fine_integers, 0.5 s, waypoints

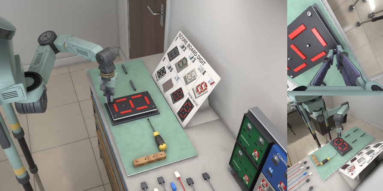R 573 43 65, 0 0 -100, -83 55 0, 8. Base. Camera 333 -1082 1115, 26 69 -67, 94 -34 0
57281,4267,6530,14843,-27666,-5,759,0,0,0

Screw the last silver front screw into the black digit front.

57488,3564,6525,-3357,-31234,-18,0,-4,-4,1
